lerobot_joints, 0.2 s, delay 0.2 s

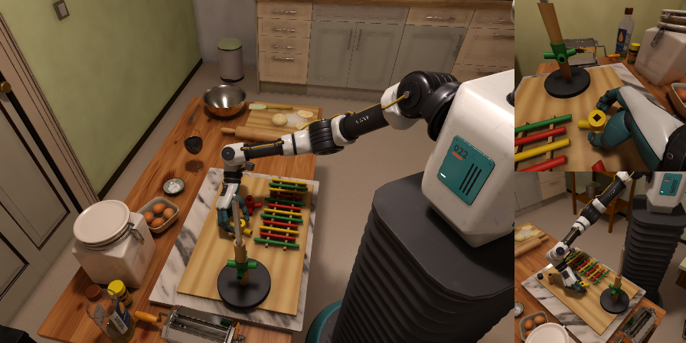R joints 16 41 58 89 -77 -42, 402 -403 815, -22 52 -82, 92 39 0, 50, tips 15 14 125, 24 79 125, 7 79 125, -10 40 66, -22 39 60. Torso joints 432. Base. Camera 573 282 1712, -24 -69 -69, -93 36 -3
{"j1.pos": 15.5, "j2.pos": 40.5, "j3.pos": 57.7, "j4.pos": 89.1, "j5.pos": -76.5, "j6.pos": -42.2, "grip.pos": 52, "thumb_x.pos": 15.0, "thumb_y.pos": 14.0, "thumb_z.pos": 124.5, "index_x.pos": 23.7, "index_y.pos": 79.1, "index_z.pos": 125.3, "middle_x.pos": 6.7, "middle_y.pos": 79.5, "middle_z.pos": 125.4, "ring_x.pos": -9.9, "ring_y.pos": 40.5, "ring_z.pos": 66.1, "little_x.pos": -21.6, "little_y.pos": 39.3, "little_z.pos": 59.8, "t1.pos": 432.1, "forward.pos": 0.0, "left.pos": 0.0, "turn_left.pos": 0.0}

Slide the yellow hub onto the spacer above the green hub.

{"j1.pos": 15.5, "j2.pos": 40.5, "j3.pos": 57.7, "j4.pos": 89.1, "j5.pos": -76.5, "j6.pos": -42.1, "grip.pos": 36, "thumb_x.pos": 15.1, "thumb_y.pos": 21.7, "thumb_z.pos": 124.5, "index_x.pos": 23.7, "index_y.pos": 70.1, "index_z.pos": 125.3, "middle_x.pos": 6.6, "middle_y.pos": 70.3, "middle_z.pos": 125.4, "ring_x.pos": -9.9, "ring_y.pos": 40.5, "ring_z.pos": 66.3, "little_x.pos": -21.1, "little_y.pos": 39.4, "little_z.pos": 59.3, "t1.pos": 432.1, "forward.pos": -0.1, "left.pos": -0.2, "turn_left.pos": 0.0}
